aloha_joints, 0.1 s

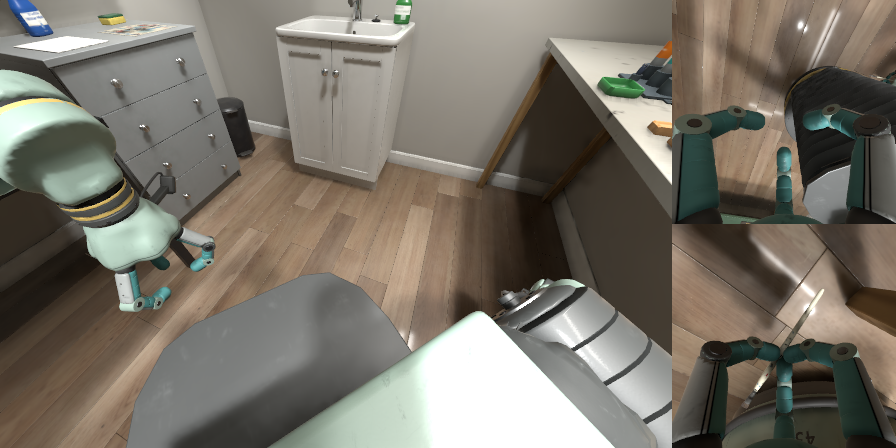R joints 6 54 -110 81 -12 -34 -8, -8 -404 113, 0 -1 -100, -73 68 0, 4, tips 0 -13 132, 7 4 132, -7 5 132. L joints 105 30 -86 122 -110 113 -35, 378 97 718, 0 0 -100, -1 -100 0, 46, tips 0 31 133, 27 -15 133, -27 -15 132. Torso joints 21. Base. Head -28 48. Camera 92 -38 1054, 59 -31 -74, -47 -88 0
[1.837, 0.530, -1.510, 2.127, -1.921, 1.974, -0.617, 0.32, 0.000, 0.031, 0.133, 0.027, -0.015, 0.133, -0.027, -0.015, 0.132, 0.103, 0.937, -1.912, 1.413, -0.206, -0.601, -0.148, 0.03, 0.000, -0.013, 0.132, 0.007, 0.004, 0.132, -0.007, 0.005, 0.132, 0.021, 0.000, 0.000, 0.000, -0.487, 0.837]

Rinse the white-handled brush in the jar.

[1.835, 0.538, -1.510, 2.128, -1.921, 1.972, -0.622, 0.32, 0.000, 0.031, 0.133, 0.026, -0.015, 0.133, -0.026, -0.015, 0.133, 0.105, 0.938, -1.914, 1.420, -0.197, -0.609, -0.151, 0.00, 0.000, -0.010, 0.130, 0.003, 0.002, 0.129, -0.003, 0.002, 0.129, 0.021, 0.004, 0.009, 0.008, -0.488, 0.838]
